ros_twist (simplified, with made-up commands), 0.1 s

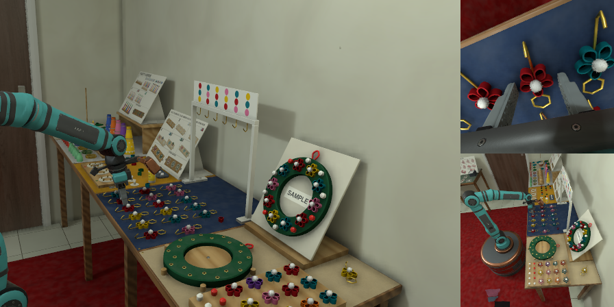R 518 221 15, 17 -2 -99, 14 99 0, 56. Base. Camera 91 -1139 601, 54 80 -26, 84 -54 6

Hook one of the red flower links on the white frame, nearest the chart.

twist: {linear: {x: 0.000, y: 0.000, z: 0.000}, angular: {x: 0.00, y: 0.00, z: 0.00}}
gripper: {position: 0.022}
cmd_vel: {linear: {x: 0.000, y: 0.000}, angular: {z: 0.00}}
